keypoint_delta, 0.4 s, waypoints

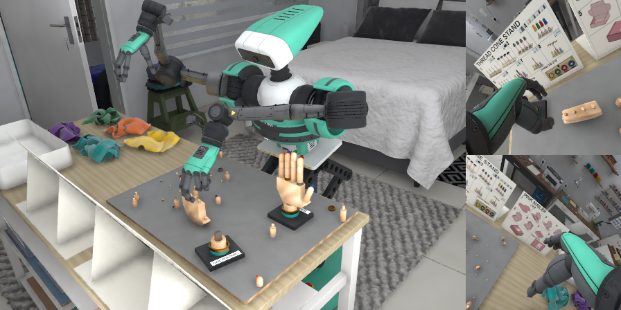R -335 319 1309, -1 100 0, -72 0 -69, 96, tips 15 -12 123, 21 106 124, 4 106 125, -13 107 122, -28 104 102. L -130 568 946, 0 100 -1, 62 1 78, 50, tips 15 -15 124, 24 -80 126, 6 -79 125, -10 -40 66, -21 -39 60. Base. Camera 1512, -3 44 90, 100 6 0

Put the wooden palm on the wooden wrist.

R500500500 L472518556514499495487500509t500500500i500501500m501500500l500500499 B500500500
